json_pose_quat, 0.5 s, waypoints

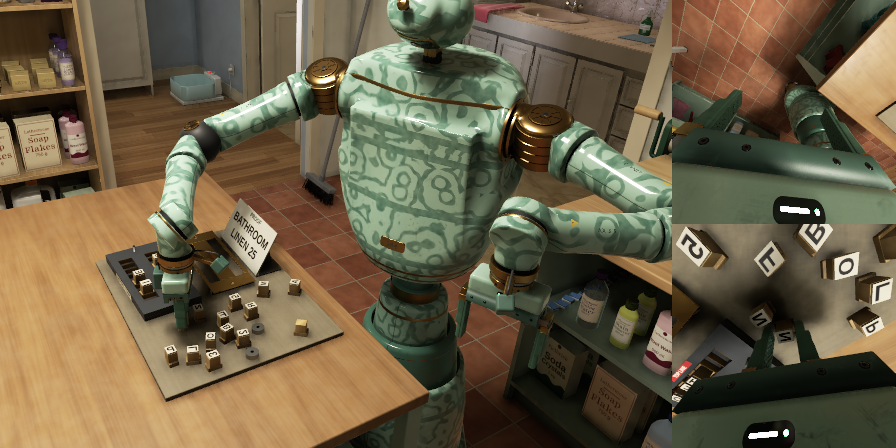R 521 -261 37, 0 0 -100, 76 65 0, 29. L 396 322 182, 0 0 -100, 0 -100 0, 110. Base. Camera 1166 506 799, -73 -47 -49, -56 83 4
{"right": {"position": [0.521, -0.261, 0.037], "rotation": [0.002, -0.416, -0.909, 0.000], "gripper": 0.029}, "left": {"position": [0.396, 0.322, 0.182], "rotation": [0.000, -1.000, 0.000, 0.001], "gripper": 0.110}, "base": [0.000, 0.000, 0.000]}

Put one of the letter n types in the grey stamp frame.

{"right": {"position": [0.522, -0.262, 0.053], "rotation": [0.001, -0.417, -0.909, -0.001], "gripper": 0.009}}
